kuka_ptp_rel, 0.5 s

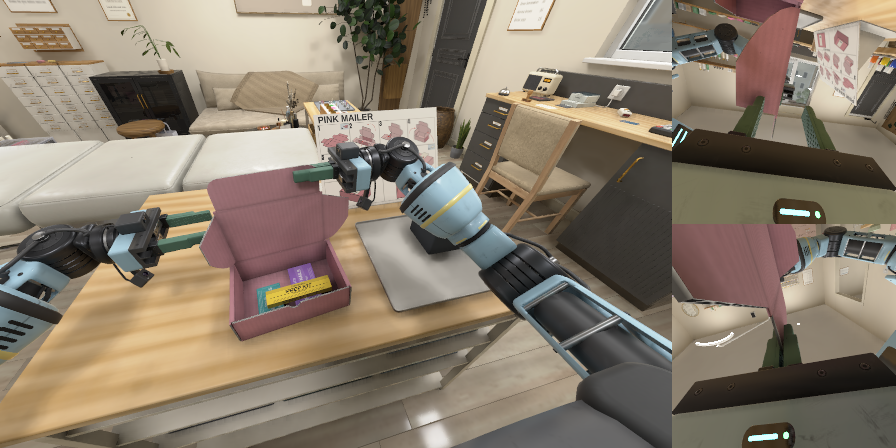R joints 90 25 -39 76 -49 67 -63, 592 -45 256, -9 100 1, -100 -9 1, 2. L joints 84 47 -51 86 -31 57 -81, 579 146 179, 8 -100 -1, 100 8 2, 53. Torso joints 367. Base. Head -14 41. Camera 210 -20 457, 74 -18 -65, -24 -97 0

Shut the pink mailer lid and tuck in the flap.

R: PTP_REL {A1 -0.03, A2 0.05, A3 -0.02, A4 0.14, A5 -0.02, A6 -0.08, A7 0.05}
R: GRIP(0.4)
L: PTP_REL {A1 2.46, A2 -4.91, A3 -4.09, A4 1.57, A5 -2.32, A6 -7.00, A7 1.84}
L: GRIP(22.2)
